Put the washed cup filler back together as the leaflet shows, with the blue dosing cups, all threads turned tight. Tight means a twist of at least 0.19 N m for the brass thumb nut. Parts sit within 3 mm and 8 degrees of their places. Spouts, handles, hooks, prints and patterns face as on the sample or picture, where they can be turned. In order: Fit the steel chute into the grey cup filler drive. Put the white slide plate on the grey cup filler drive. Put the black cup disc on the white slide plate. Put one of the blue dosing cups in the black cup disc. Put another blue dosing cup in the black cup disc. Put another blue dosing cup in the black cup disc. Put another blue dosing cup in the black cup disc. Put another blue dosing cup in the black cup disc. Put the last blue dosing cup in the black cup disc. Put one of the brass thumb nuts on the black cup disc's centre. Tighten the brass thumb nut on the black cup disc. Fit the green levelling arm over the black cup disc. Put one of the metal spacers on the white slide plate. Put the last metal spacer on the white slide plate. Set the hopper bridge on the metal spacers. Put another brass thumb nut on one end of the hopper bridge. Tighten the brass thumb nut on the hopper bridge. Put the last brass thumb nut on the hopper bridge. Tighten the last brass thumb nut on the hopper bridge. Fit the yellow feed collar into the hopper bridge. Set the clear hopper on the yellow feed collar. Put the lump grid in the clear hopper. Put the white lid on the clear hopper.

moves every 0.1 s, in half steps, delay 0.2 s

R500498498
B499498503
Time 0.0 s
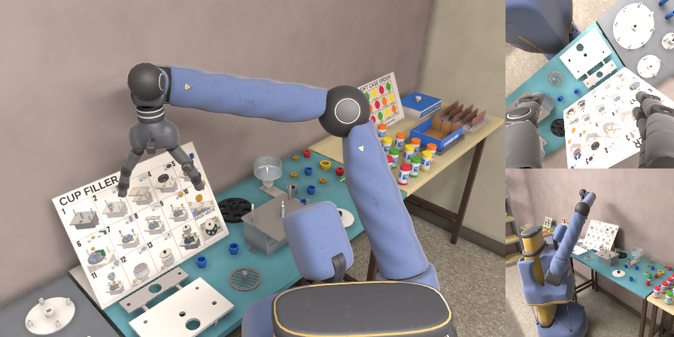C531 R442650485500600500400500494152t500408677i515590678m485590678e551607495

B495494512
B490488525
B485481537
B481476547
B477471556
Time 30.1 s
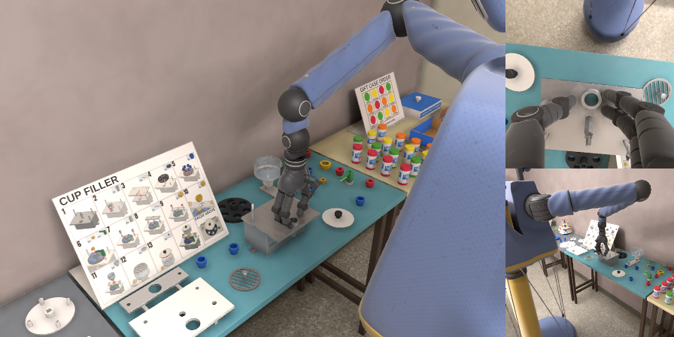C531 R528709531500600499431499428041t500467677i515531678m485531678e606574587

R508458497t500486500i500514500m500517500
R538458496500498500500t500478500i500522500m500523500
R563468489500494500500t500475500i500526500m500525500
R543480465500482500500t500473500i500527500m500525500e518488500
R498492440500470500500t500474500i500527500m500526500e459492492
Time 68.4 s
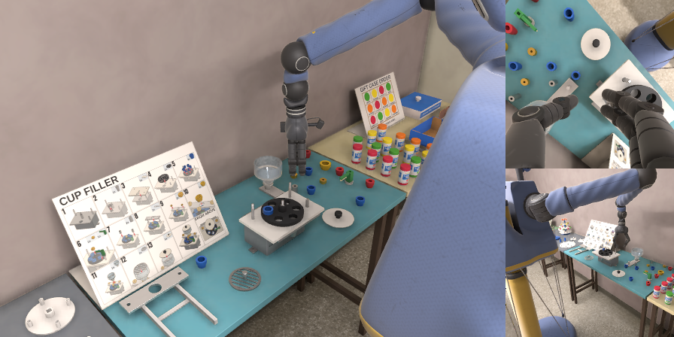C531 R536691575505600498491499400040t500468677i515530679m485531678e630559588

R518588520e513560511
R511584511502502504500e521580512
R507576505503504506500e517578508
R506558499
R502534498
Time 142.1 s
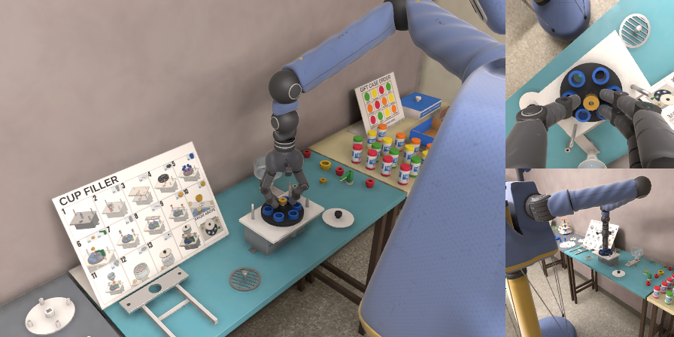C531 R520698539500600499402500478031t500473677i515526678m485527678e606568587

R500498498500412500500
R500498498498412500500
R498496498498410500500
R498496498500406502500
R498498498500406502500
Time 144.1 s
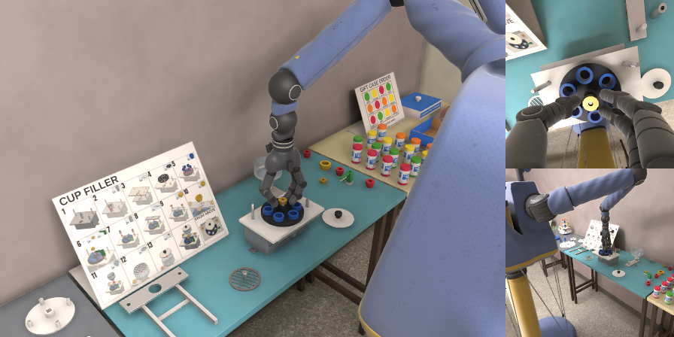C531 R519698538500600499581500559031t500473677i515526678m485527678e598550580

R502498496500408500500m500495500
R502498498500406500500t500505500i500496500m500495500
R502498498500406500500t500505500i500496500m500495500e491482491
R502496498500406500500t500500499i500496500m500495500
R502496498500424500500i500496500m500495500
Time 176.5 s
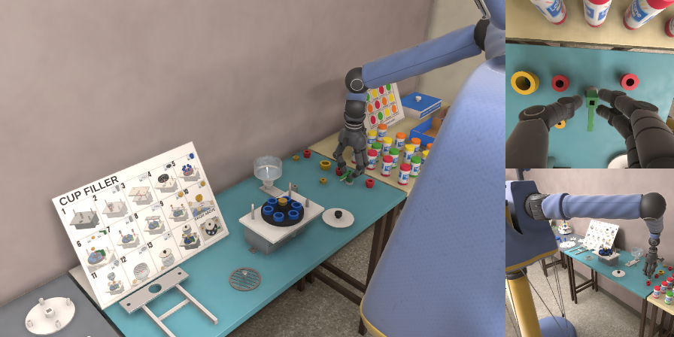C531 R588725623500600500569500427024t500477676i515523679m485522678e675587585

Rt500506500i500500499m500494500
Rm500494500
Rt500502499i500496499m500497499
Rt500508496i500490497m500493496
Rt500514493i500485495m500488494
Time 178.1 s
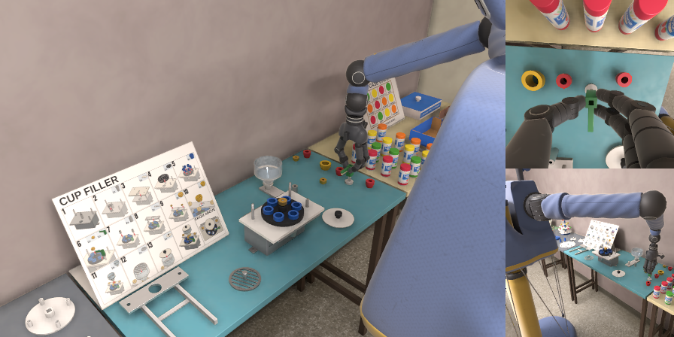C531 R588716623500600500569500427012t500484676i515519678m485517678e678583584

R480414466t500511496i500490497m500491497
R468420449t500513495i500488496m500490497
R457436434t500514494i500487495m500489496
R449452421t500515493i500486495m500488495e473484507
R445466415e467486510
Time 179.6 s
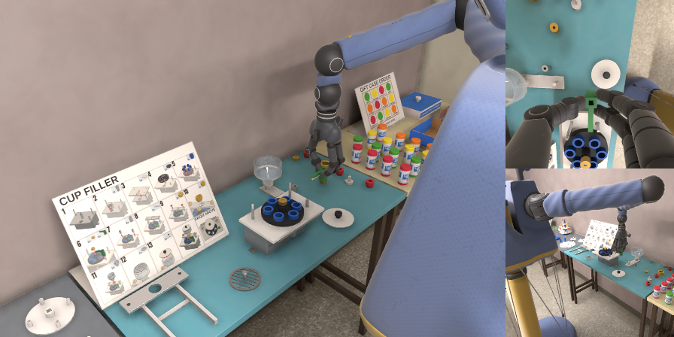C531 R551691565500600500568500427012t500483676i515519678m485517678e649571589

R454496425t500510496i500490497e434502503
R464498442e448506502
R476498460e470504501
R490498479
hold
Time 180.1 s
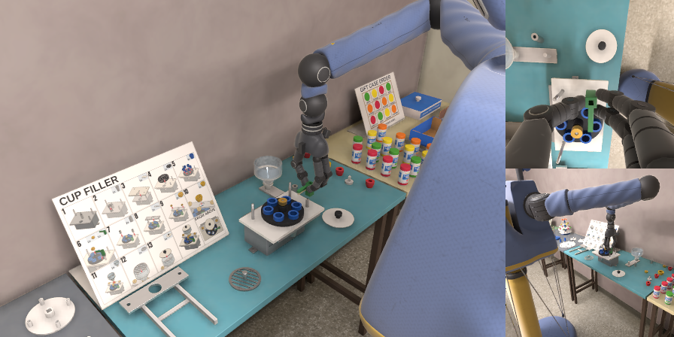C531 R540691548500600500568500427012t500483676i515519678m485517678e632570590

hold
hold
hold
R498500498500502500500
R498504500
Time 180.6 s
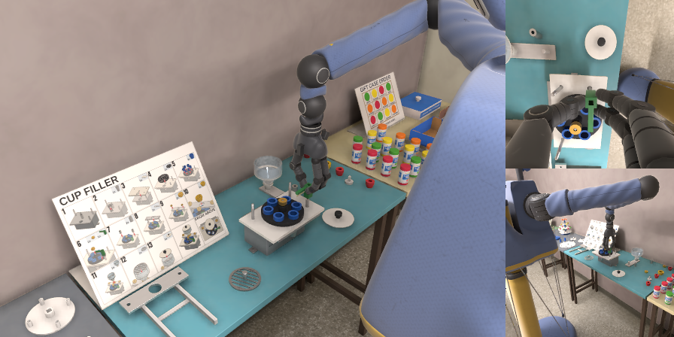C531 R539691547500600499568500427012t500483676i515519678m485517678e631570590

R500508500
R500508498500500498500
R500508498
R500508498
R500508496502502500500
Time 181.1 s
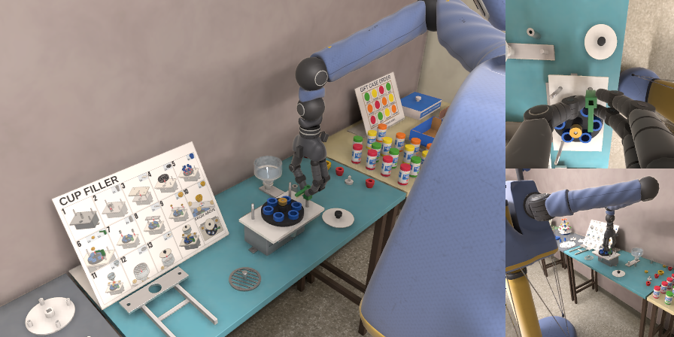C531 R539694548501600499568499426012t500483676i515519678m485517678e630571590

R500508496
R500508496
R500508498500500498500
R500506498
R500506496
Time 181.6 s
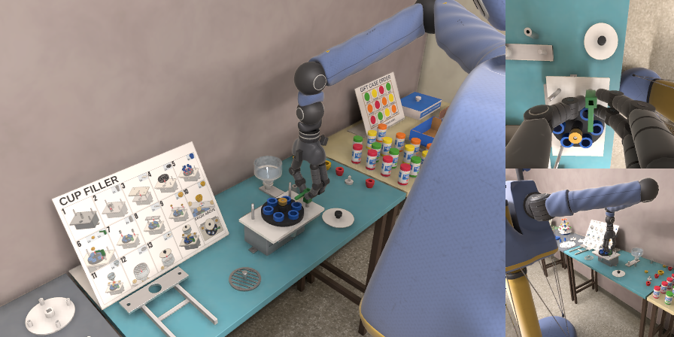C531 R539697548501600500567499426012t500483676i515519678m485517678e629573590

R500508496
R500508496
R500508498
R500508498
R500508496
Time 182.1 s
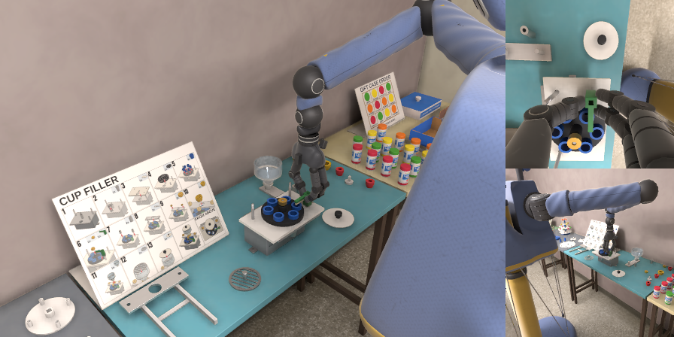C531 R539699548502600499567498426012t500483676i515519678m485517678e628575590

R500508496
hold
R500496498t500511496i500488496m500491497
Rt500512495i500488495m500490496
hold
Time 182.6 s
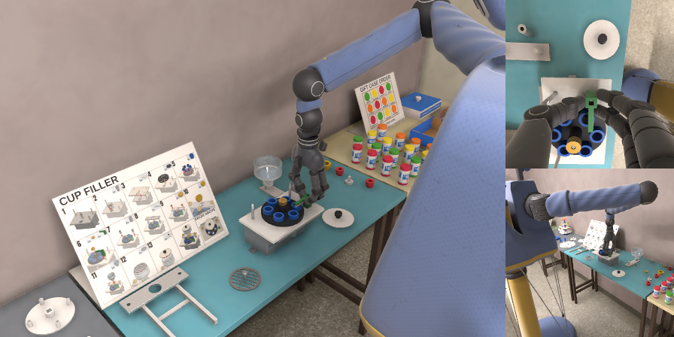C531 R539701548502600500567498426012t500483676i515519678m485517678e628576590

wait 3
Rt500510496i500490496m500492497
Rt500504499i500496499m500497499
Rt500499500i500501500m500501500
Rt500498500i500502500m500502500
Rt500497500i500503500m500503500
Rt500497500
Rm500502500
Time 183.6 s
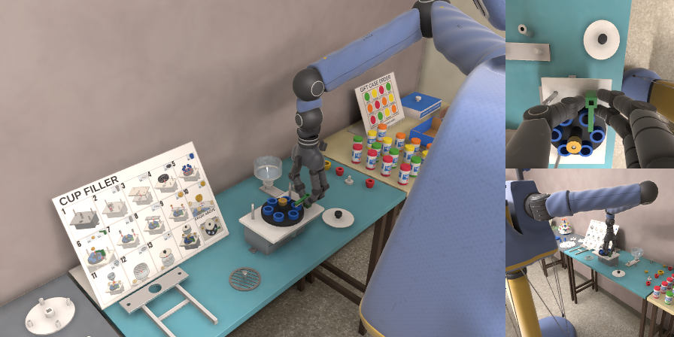C531 R539701548502600499567498426016t500481676i515521678m485519678e628576590

Ri500499500
hold
Rt500499500i500499500m500501500
Rt500498500
Ri500501500m500501500
Rm500501500
Rt500497500i500502500m500502500
R500480500500502500500m500502500
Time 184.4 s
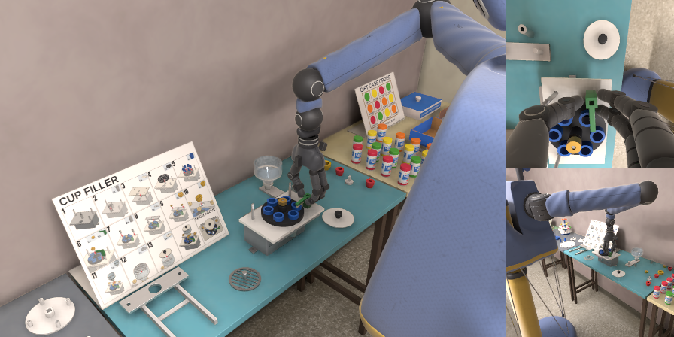C531 R539701548502600499567498426022t500477676i515522678m485522678e628576590

R499460508
R496460541500506500500i500501500
R496470577500512500500e530474497
R495482601500514502500e530462495
R493490605502514502500e522472496
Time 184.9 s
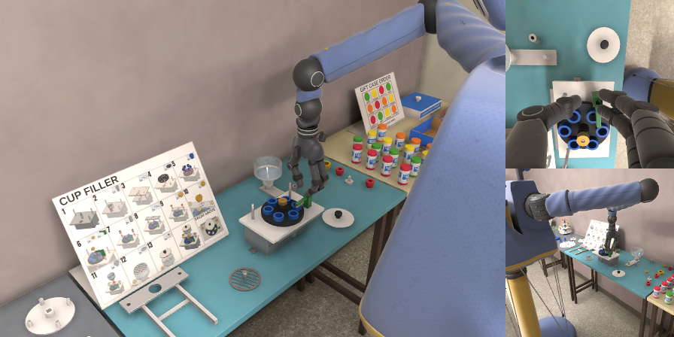C531 R538694557502600499563498422027t500474676i515524678m485524678e633571590

R491496604502514500500
R491500604502514500500
R493510603502514502500
R495524601502514502500
R495546589502514502500
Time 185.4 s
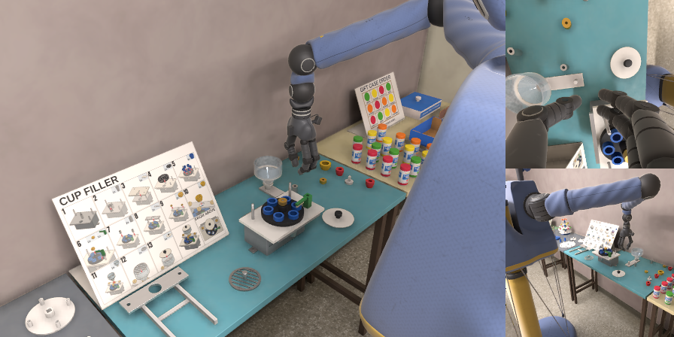C531 R536694587501600499552499415027t500474676i515524678m485524678e636569590

R494566573502514502500
R496582553504514502500
R497586530504512502500
R499572512502510500500
R500548502502506502500
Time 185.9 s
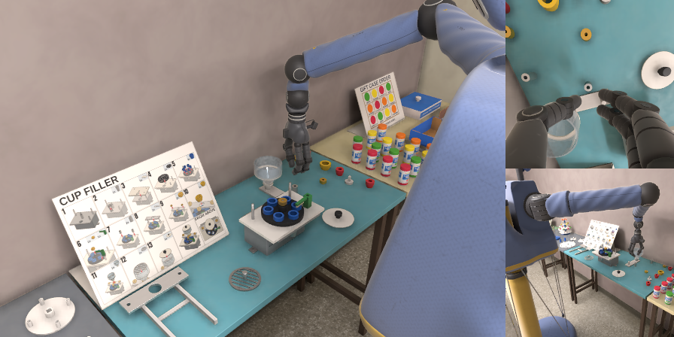C531 R535713606500600499541499409027t500474676i515524678m485524678e632580591

R500522496
hold
hold
R500498496
hold
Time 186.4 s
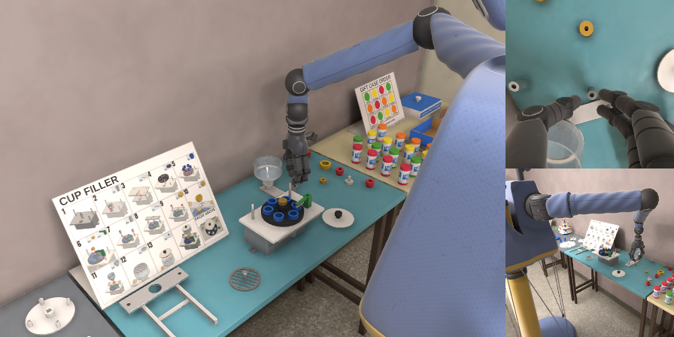C531 R535720607499600500538500408027t500474676i515524678m485524678e631585591

hold
R500512496i500499500m500499500
R499528494500502498500t500503499i500496499m500497499
R500534496t500501500i500499500m500499500
R500530498t500505499i500496499m500496499
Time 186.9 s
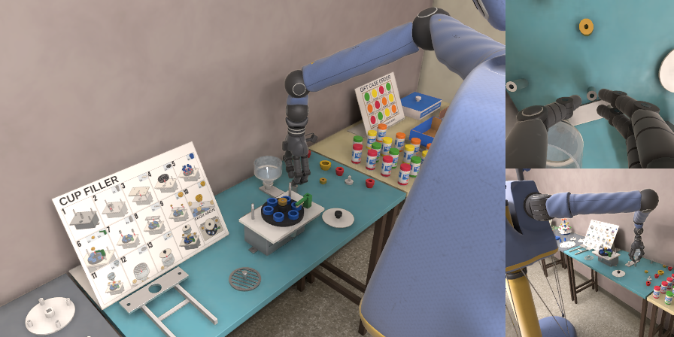C531 R535723606500600499538499407026t500475676i515523678m485523678e630587591

R500522496t500501501i500500501m500500501
R502516496t500502500i500497500m500498500
Rt500499501i500501501m500501501
R500500496i500501500m500501500
Rt500503500i500496500m500496500
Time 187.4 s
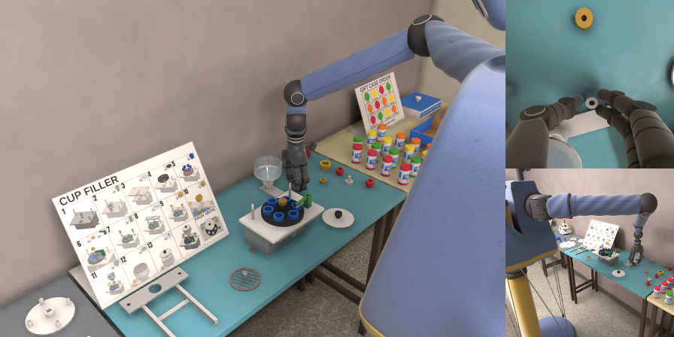C531 R535730606500600499537499407021t500478676i515520678m485521678e628590591

Rt500505500i500495500m500495500
Ri500495500
Rt500504500i500495500m500495500
Rt500499500i500499500m500495500
R500496498t500499500m500495500
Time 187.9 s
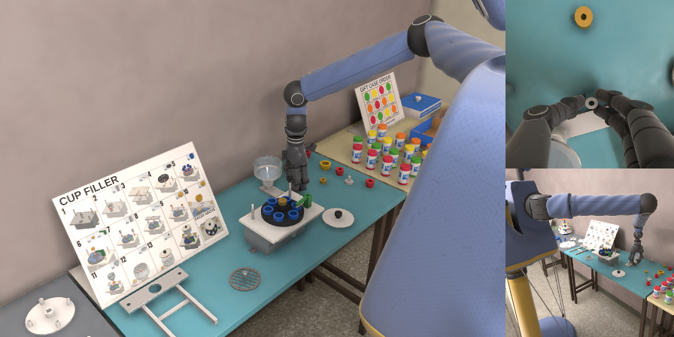C531 R535730606500600499537499407012t500482676i515516678m485516678e628591591

Rt500502499i500498499m500499499
Rt500508497i500494498m500497498
Rt500509497i500494498
Rt500506498
Rt500506498i500494498m500496498
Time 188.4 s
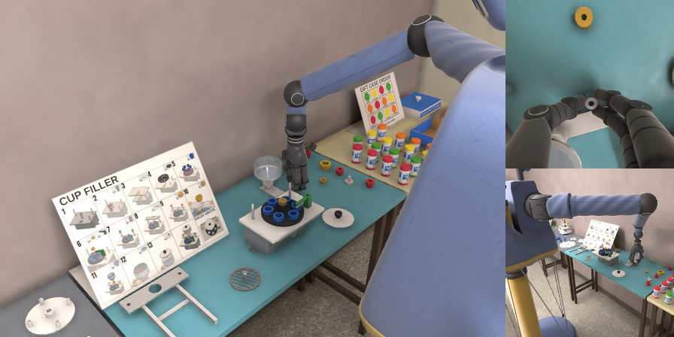C531 R535730606500600499537499407009t500483676i515515678m485514678e628591591

Rt500507498i500493498m500494498
hold
R500492498t500508497
R500478498i500493497
R500458496t500509497i500492497m500494498e504478502
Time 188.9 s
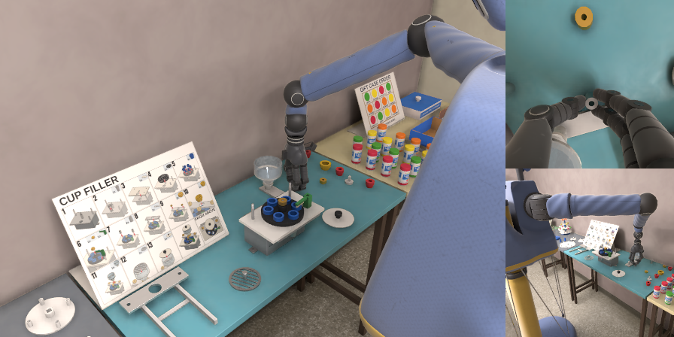C531 R535730606500600499537499407008t500483676i515514678m485514678e628590591

R499432492502496500500
R499410488500492498500
R498400480500486498500t500510496m500493497
R495402470500478496500t500511495i500490496m500492497e498446496
R491406455498472496500
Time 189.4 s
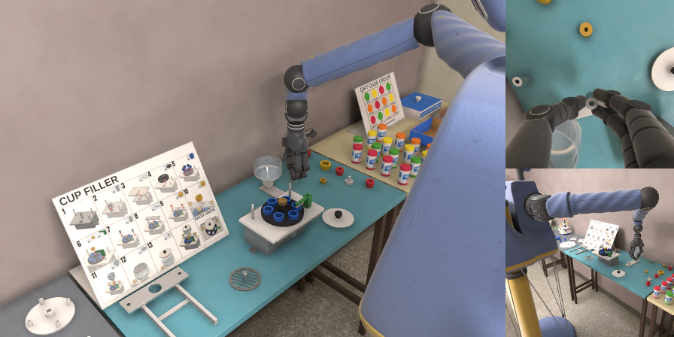C531 R534711604500600500543500410008t500484676i515514678m485514678e632580591

R486412441498472496500
R486426427499472494500t500510496
R485440415499472494500
R482458405497472494500e461454492
R481472401498472496500e450444487
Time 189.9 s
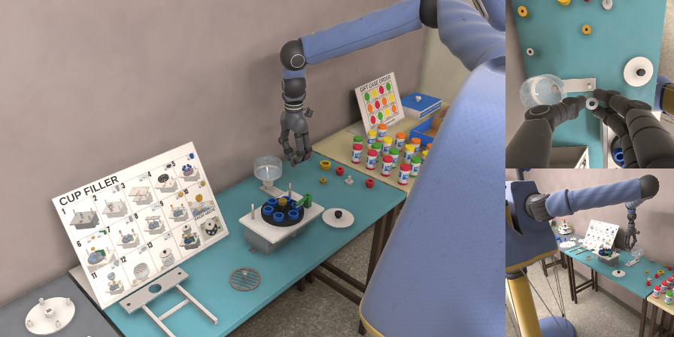C531 R531690587503600501565498424007t500484676i515514678m485514678e630567589

R481482401498472496500e451462489
R484492409498476496500e459488494
R487496433498482498500
R491498455498488498500
R497498476
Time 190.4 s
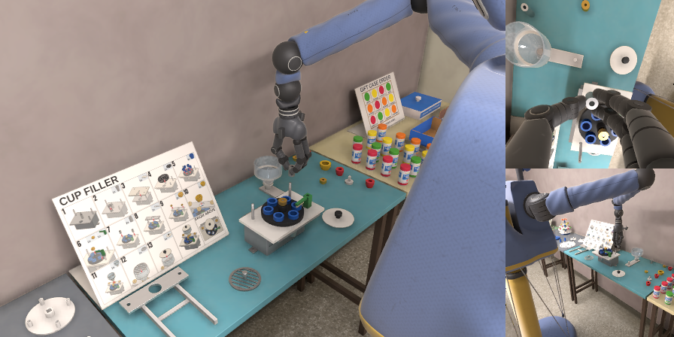C531 R527686564506600501581496441007t500484676i515514678m485514678e618558587

R499498490
hold
hold
hold
R498500498
R496506498
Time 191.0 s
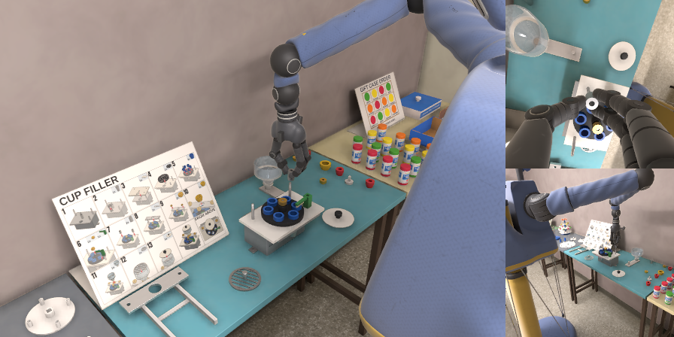C531 R527686561507600500582495443007t500484676i515514678m485514678e617558587

R496508498
R498508498
R500506498
R502506498
R502508496498500500500
